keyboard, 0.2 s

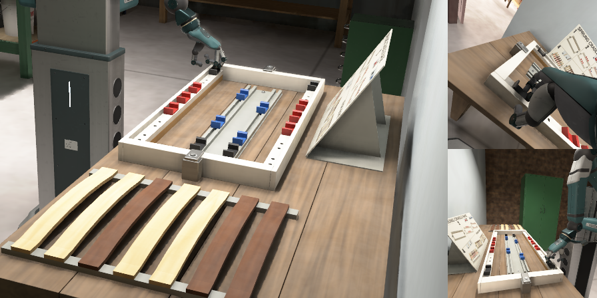R -10 601 2016, 0 100 0, 97 0 -25, 22, tips 17 21 107, 17 72 108, 7 44 74. Base. Camera 649, 3 40 92, 100 -7 0

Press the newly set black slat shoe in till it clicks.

> a1 f13 x1
